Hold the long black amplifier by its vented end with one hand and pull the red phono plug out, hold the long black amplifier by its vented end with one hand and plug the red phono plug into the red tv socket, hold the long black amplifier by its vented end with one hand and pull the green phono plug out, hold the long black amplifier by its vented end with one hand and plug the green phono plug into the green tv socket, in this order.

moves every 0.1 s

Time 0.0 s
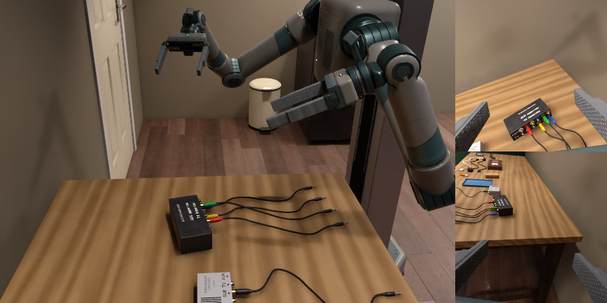C528 R459605589485543411402503517128e505638695 L522591464410543509516511598128e622636467

R501499501500500500494 L501499501
R504500497 L498501501498501498500
R510502490501501500488 L493504499496503495494
R517506480502502500500 L486509497493507491500
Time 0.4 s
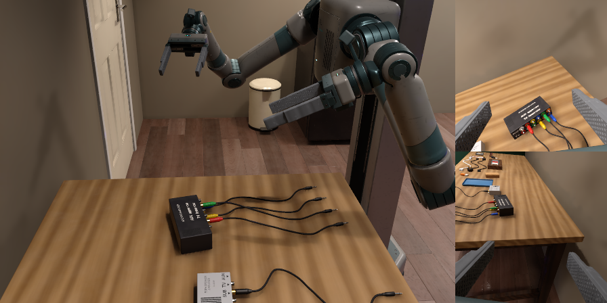C528 R460606587485544411402503518110e505638694 L520592464412547510518513597122e622634465

R524509472503502500488 L480514495491509488497
R528511466503502499500 L476516494488511486500
R530512464503502499488 L474518493487511485496
R530513463503503499500 L475518493487511484500
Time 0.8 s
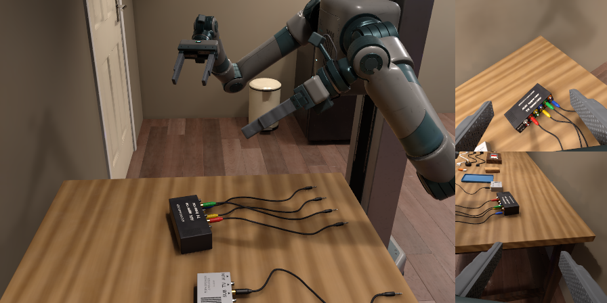C528 R470610574483547414402503521086e505641687 L511598461423563514534522591115e619621457

R530513463503503500488e503510464 L475518493487511484496
R530513463503503500500e504510462 L476518492487512484500
R529513463503502499488e505509461 L476519492487512484497
R529513463503502499500 L477519491487512484500
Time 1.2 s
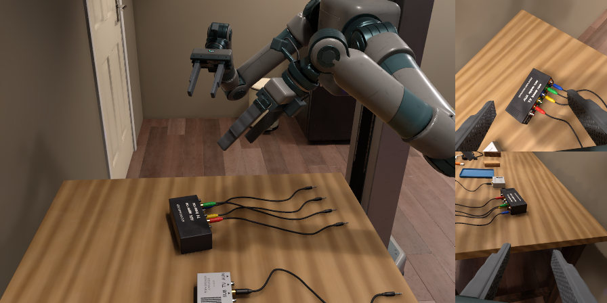C528 R480615561480551416403502524062e506644674 L502605458440579513552526581108e615601448

R528513462503502499488 L477519491487511485496
R528514462504503500500 L478519490487511485500
R528514462504503500487 L479520489487511485496
R527515462503503499500 L480520488487511485500
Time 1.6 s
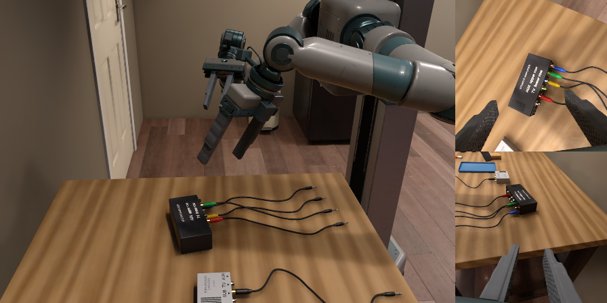C528 R490621547477555419404501528037e509646660 L494613454458591507568526569100e607571444

R526515462503503499488 L481521489487511485497e451414511
R525516462503502499500 L481522489487512485500e444433515
R525517461504502500494 L481523489487512484500
R523518460503503500500 L482524489487512484500
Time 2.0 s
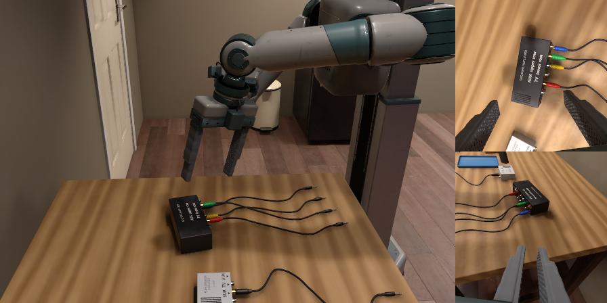C528 R498627533476558423405501531019e513648647 L487621449478597497582520554097e589544449

R522518460503503500500 L483524489487512485500
R520519460503503499500e503491471 L486526488488512485500
R518520460503502499500e491481477 L489527487488511485497
R513522461503502499500e483474482 L492527488488511485497
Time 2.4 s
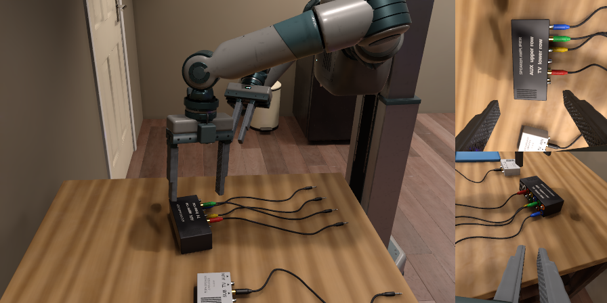C528 R505634518473562426406501534019e515645636 L482631444496599485591510539094e568536456

R508523464503502499500e482472484 L495526489488511486500
R503520471503502500500e484474487 L499522491489509488500
R500515479e488480490 L502516493492507491500
R499509488501501500500e493488495 L502509496495504495500
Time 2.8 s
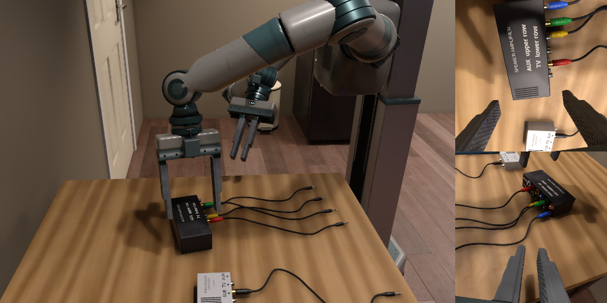C528 R506642508472564429407499537019e510637631 L481639441508596473596500529094e554537462

Re496494498
hold
L501499501
hold
R500499501
hold
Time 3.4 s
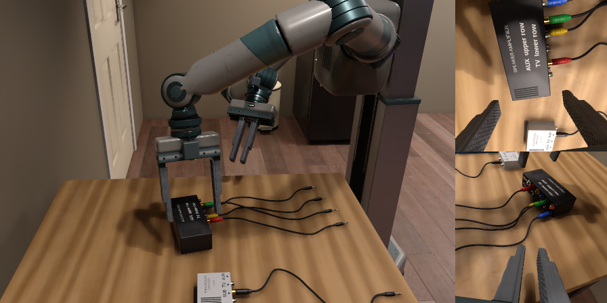C528 R505642507472564429407500537019e509635630 L481640441508596472596500528094e552537463

L501498501
R501498502 L502497502
hold
L502497502
hold
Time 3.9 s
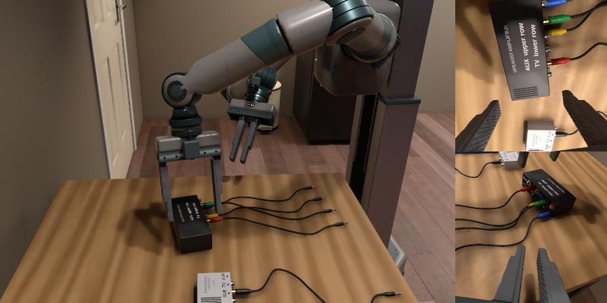C528 R506642507472564429407500537019e509635630 L481640441508596472596500528094e553537463

hold
L501499501
L501505501
L501512500500500500494
L501522499
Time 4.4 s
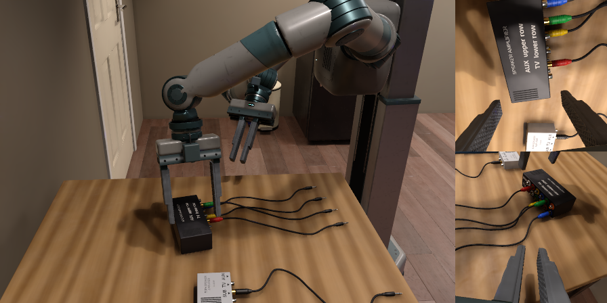C528 R506642507472564429407500537019e509635630 L481643441508596472596500528088e552538463

L501528498499500500496
L501529497
L502526497
L502519497
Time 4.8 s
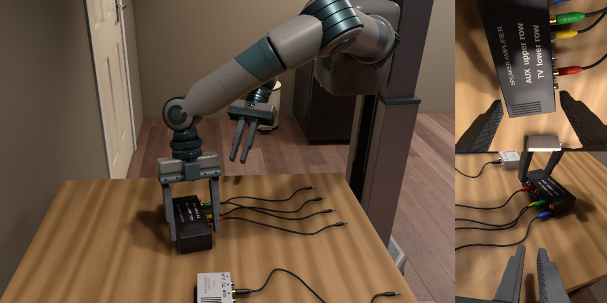C528 R505642507472564429407500537019e509635630 L482653439509595471596500528086e549542463

L502512498
hold
L501501501
L501499501
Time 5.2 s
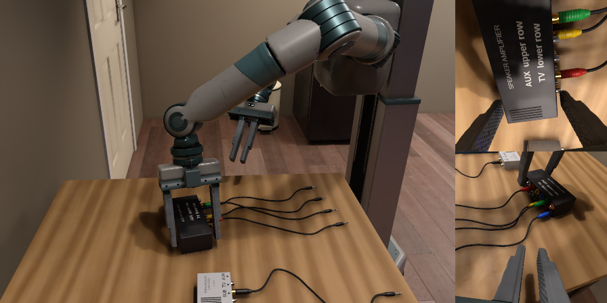C528 R505642507472564429407500537019e509635630 L482655439508595471596500528086e548544463

L501499501500501500492
hold
L501499501500500500500
hold
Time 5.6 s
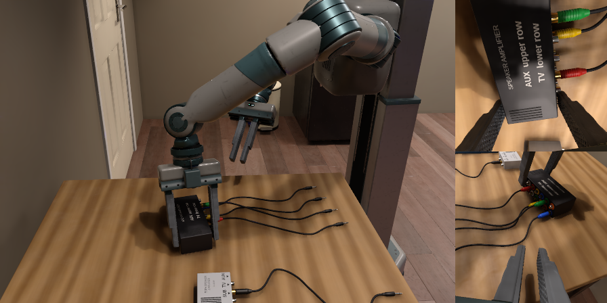C528 R505642507472564429407500537019e509635630 L482656439508596472596500527078e548544463

L501498501500500500460
L501498501500500500460
L501498501500500500490
L501498501500500500490
L501498501500500500490
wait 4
L505497506500497500500
L508496512500493500500
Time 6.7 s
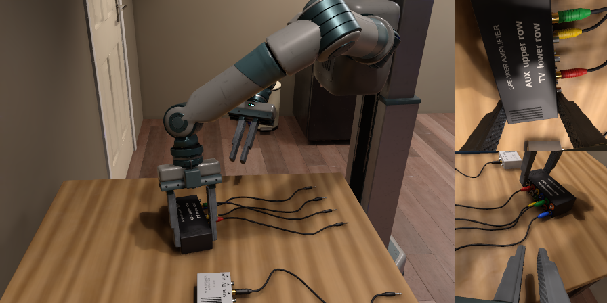C528 R505642507472564429407500537019e509635630 L482656439508595472596500528070e548544463

L514496521500487500500e500497501
L518496528500483500500
L521497533501479500500
L523497535501477500500
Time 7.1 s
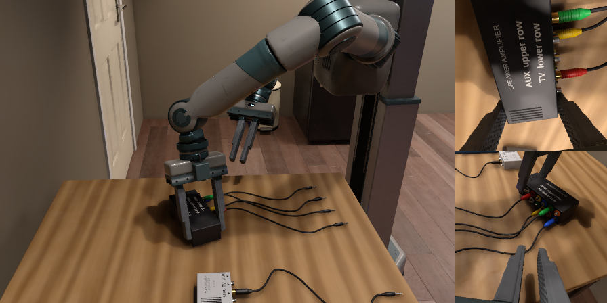C528 R505642507472564429407500537019e509635630 L487655447514595473589500546070e548542463

L523498537501476500500
L524498537501477500500
L524498537501477500500
L524498537501477500500
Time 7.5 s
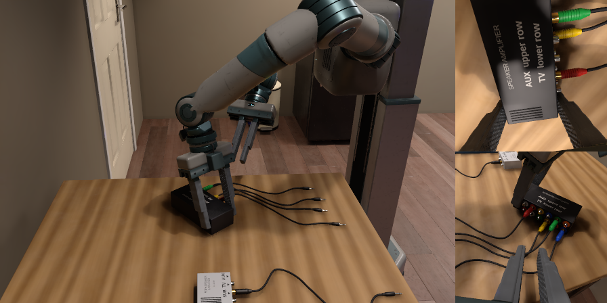C528 R505642507472564429407500537019e509635630 L495655459520595478572501569070e548538465

L523498537501476500500
L523498536501477500500
L521498533501479500500e503498499
L518498529501482500500
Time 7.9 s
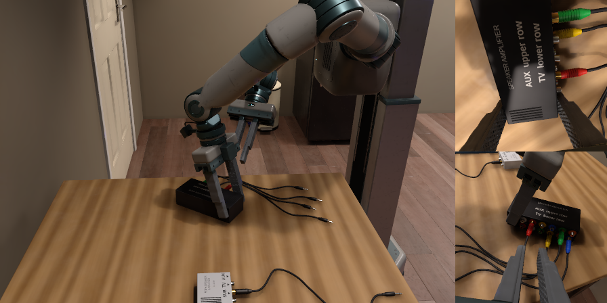C528 R505642507472564429407500537019e509635630 L503656471526595485549501587070e549535466

L514498522501487500500
L510498515500491500500
L506499509
L503500505
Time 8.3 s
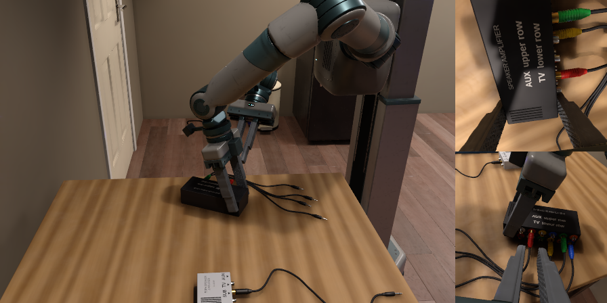C528 R505642507472564429407500537019e509635630 L507656477528595488537501593070e550535466

hold
hold
hold
hold
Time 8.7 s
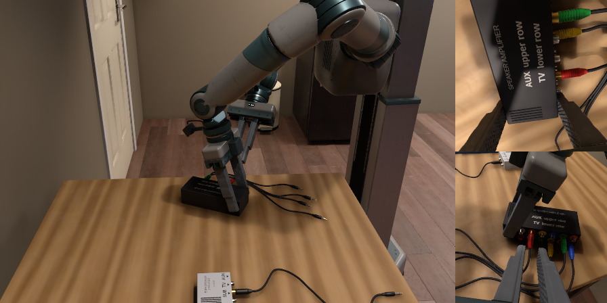C528 R506642507472564429407500537019e509635630 L507656478528595489537500593070e549535466

R500500497e497496498
R498501492e494490496
R495502486e491484493
R494503483e493484491 L501500502501500501500
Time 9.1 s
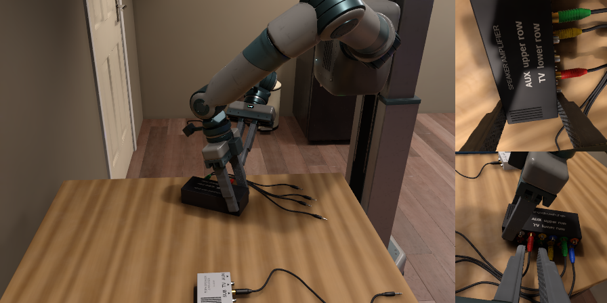C528 R505643504471564429407500537019e507632629 L507656478528595488537500593070e549535466

R493505481e493482490
R494507481e493482490
R494511485500499500500e496488492
R496514489e501497495
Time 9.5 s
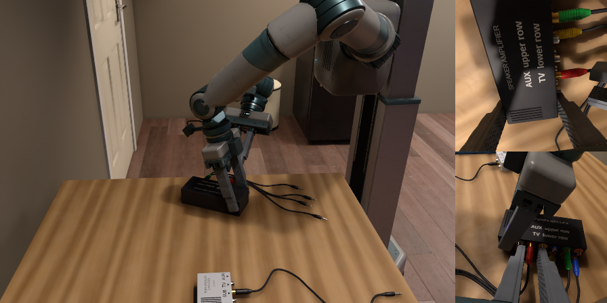C528 R502646497472564429407500537019e505626625 L507656478528595489537500593070e549535466

R498514493e504503497
R500513496e504505499
R500510499499500500500
R500506500
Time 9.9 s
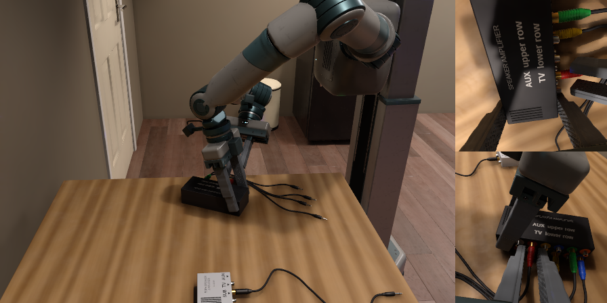C528 R501651495472564429407500536019e506628625 L507656478528595489537500593070e549535466

R500503501
hold
hold
R501499501500500500481
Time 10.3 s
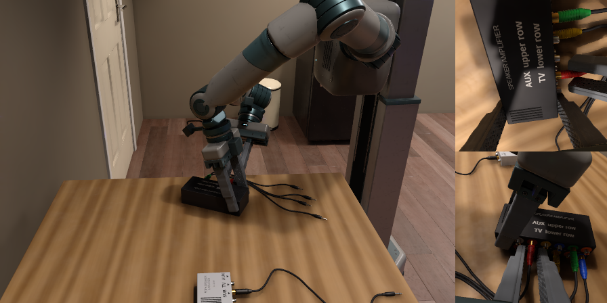C528 R501652495472564428407500536019e506628625 L507656478528595489537500593070e549535466

hold
hold
hold
hold
hold
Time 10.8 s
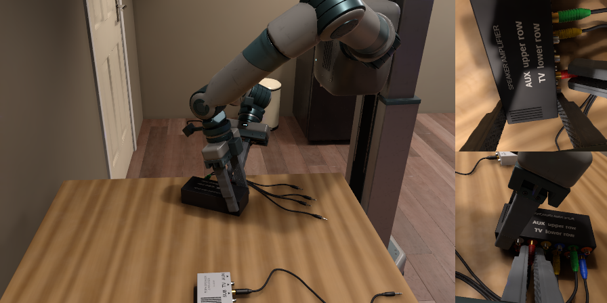C528 R501652495472564428407500536009e506628625 L507656478528595489537500593070e549535466

hold
L500500501
R502499503 L500500500500499501500
R502499504501500500500
R503499505
R504499507 L500500499
R505499510
R506499513 L500500499
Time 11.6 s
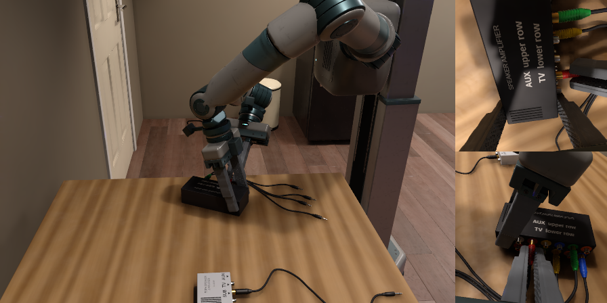C528 R501652496472564429407500536009e506629626 L507656478528595489538500593070e549535466

R506499514 L500500500
R505498512
R503499508499500500500 L500500501500500501500
R502499505
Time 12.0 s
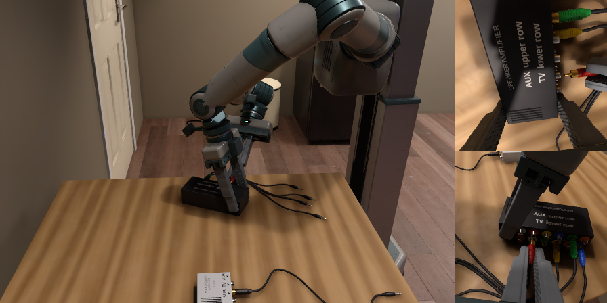C528 R503652500472565429407500536009e506630629 L507656478528595489536500593070e549535466

hold
hold
L501500501
hold
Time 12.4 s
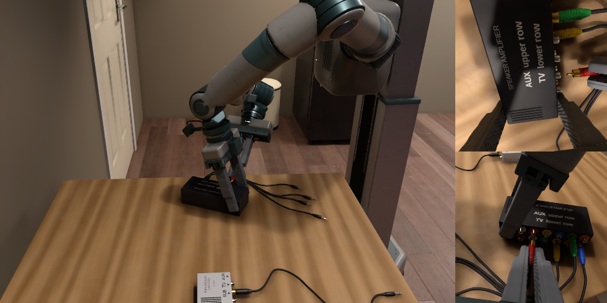C528 R503652500472564428407500536009e506630629 L507656478528595489537500593070e549535466

hold
hold
hold
hold
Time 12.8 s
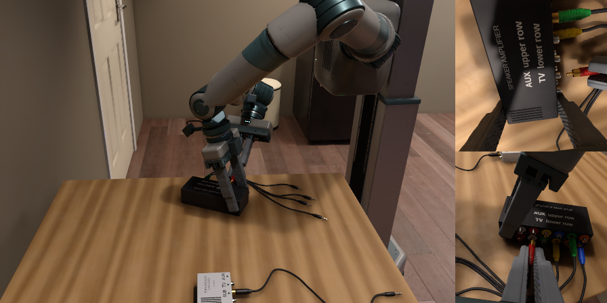C528 R503652500472564428407500536009e506630629 L507656478528595489537500593070e549535466

hold
R506504498
R512510495501499500500
R515514493
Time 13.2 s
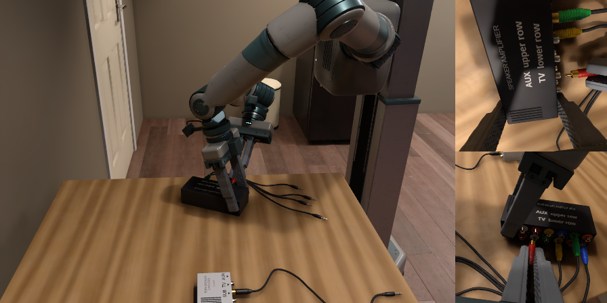C528 R504654500472564429407500536009e507631629 L507656478528595489537500593070e549535466

R514512494
R509508497
hold
hold
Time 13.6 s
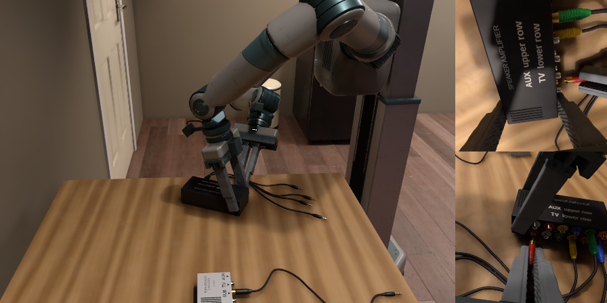C528 R508657498473565429407500536009e509633627 L507656478528595489537500593070e549535466

hold
hold
hold
hold
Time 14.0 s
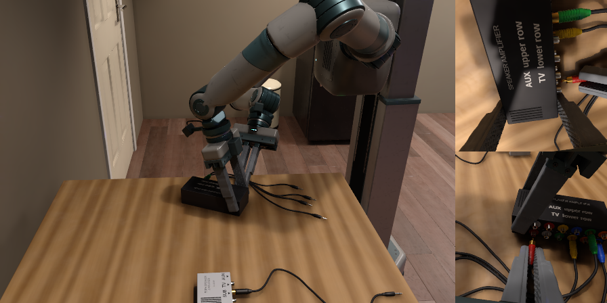C528 R508657498473565429407500536009e509633627 L507656478528595489537500593070e549535466

hold
hold
hold
hold
